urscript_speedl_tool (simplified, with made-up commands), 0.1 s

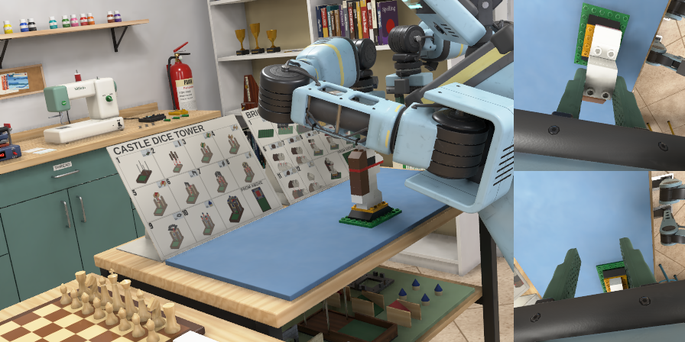R 367 297 1611, 0 100 1, 70 1 -71, 47. L 217 308 1460, 0 100 0, 70 0 -71, 31. Base. Camera 1328, -3 23 97, 99 12 0

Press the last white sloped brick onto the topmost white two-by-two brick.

right: speedl(in_tool([0.000, 0.000, 0.000, 0.00, 0.00, 0.00]), a=5)
right: rq_move(147)
left: speedl(in_tool([0.000, 0.000, 0.000, 0.00, 0.00, 0.00]), a=5)
left: rq_move(94)
set_base([0.000, 0.000, 0.00])
